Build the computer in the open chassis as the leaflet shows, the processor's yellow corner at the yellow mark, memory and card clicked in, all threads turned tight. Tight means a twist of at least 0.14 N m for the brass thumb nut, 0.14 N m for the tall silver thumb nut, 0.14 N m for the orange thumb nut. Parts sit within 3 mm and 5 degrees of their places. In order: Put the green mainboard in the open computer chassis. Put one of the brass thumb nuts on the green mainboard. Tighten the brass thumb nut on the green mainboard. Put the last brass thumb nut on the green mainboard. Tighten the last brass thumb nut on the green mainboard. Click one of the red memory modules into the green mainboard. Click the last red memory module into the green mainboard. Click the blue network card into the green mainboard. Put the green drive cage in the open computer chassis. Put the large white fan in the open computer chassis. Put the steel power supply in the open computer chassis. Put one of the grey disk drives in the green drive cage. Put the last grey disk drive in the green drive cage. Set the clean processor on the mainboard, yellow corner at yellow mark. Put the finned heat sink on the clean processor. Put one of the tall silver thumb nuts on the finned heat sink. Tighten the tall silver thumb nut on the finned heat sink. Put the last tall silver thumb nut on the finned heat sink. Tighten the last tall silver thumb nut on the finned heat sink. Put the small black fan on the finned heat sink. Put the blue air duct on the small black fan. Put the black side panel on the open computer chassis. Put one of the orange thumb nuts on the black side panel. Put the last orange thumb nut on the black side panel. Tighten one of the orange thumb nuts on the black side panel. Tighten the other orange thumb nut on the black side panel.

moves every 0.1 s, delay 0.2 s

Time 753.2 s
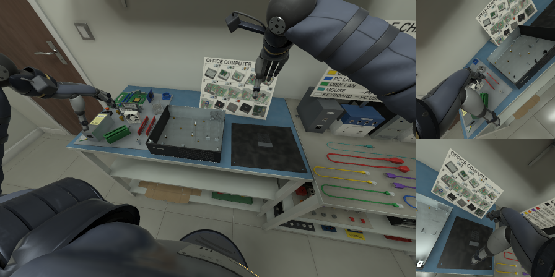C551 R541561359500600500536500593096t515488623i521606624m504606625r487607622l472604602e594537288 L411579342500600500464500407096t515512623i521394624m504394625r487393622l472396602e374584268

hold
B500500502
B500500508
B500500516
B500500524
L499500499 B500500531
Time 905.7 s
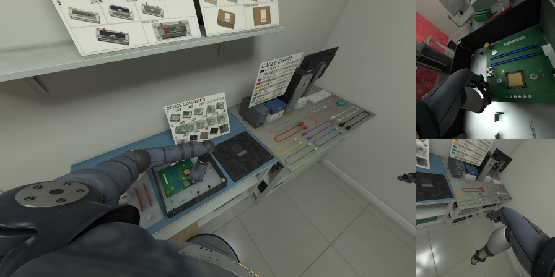C551 R629591279500600500536500593096t515488623i521606624m504606625r487607622l472604602e627552176 L485689339507599510558488581008t517465623i524444624m505440625r490457556l478459551e436611317

Lt501500500i500500499m500501500
L504500497500486500500t500501500i500499500m500499500
L504500497500463500500t500502500i500498500m500497500
L503500497500446499500t499503499i500497500m500496499
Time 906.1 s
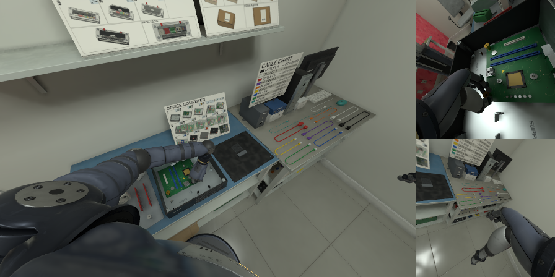C551 R629591279500600500536500593096t515488623i521606624m504606625r487607622l472604602e627552176 L485689339507599510556488582011t518466624i524443624m505439625r490457556l478459551e436611316

L503500498500440499500t499503500i500497500m500497500
L503500499500440499500t499502500m500499500
L501500500500440500500t499501500
L500500500500440500500
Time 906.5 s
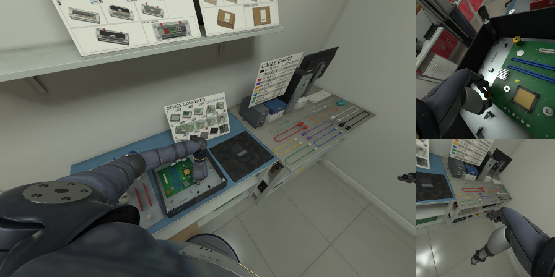C551 R629591279500600500536500593096t515488623i521606624m504606625r487607622l472604602e627552177 L486689338498599512481488597018t518470623i524439624m505435625r490457556l478459551e427615310

L500500501500440499500
L500500501501440499500
L500500500501440500500t500499500
L499500500500441500500i500499500r500501501l500501501
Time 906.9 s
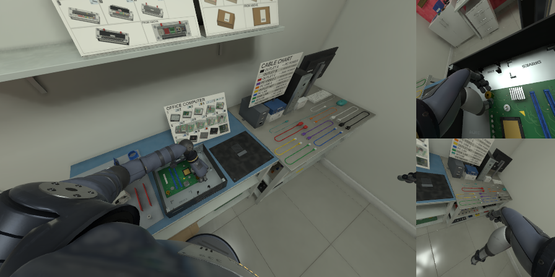C551 R629591279500600500536500593096t515488623i521606624m504606625r487607622l472604602e627552177 L486689338489599506412488546020t517471623i524439624m505435625r490457556l478459551e415618297

L500500500501442500500
L501500501501443500500m500499500r500501502l500500501e506522453
L500500501501442500500t499501501i500498501r500502503l501502503
L499500500501451500500
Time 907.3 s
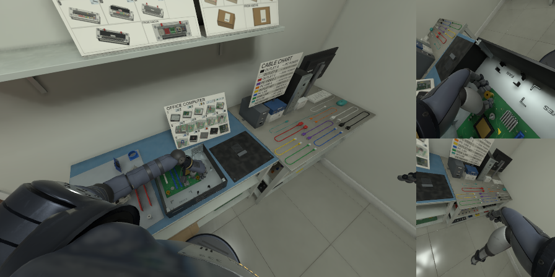C551 R629591279500600500536500593096t515488623i521606624m504606625r487607622l472604602e627552177 L486689338488599495409487462019t517471623i524438624m505435625r490458557l478459552e411624280

L499500500501474501500r500500502l501501502
Lt499501500i499499500m501499500r500500502l501500502
Li499498500r500501503
L499501500r500500502l500500502
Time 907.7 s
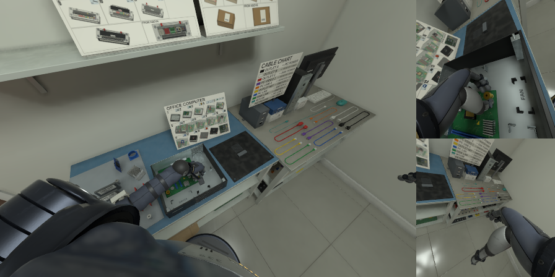C551 R629591280500600500536500593096t515488623i521606624m504606625r487607622l472604602e627552177 L486689339493599490442488419022t516472624i524436625m505434625r490460560l479461555e418630269

Lr500500502l500500502
Lt500497500i500502500m500502500r500500504l500500503
Lt500495500i500504500m500504500
Lr500500502
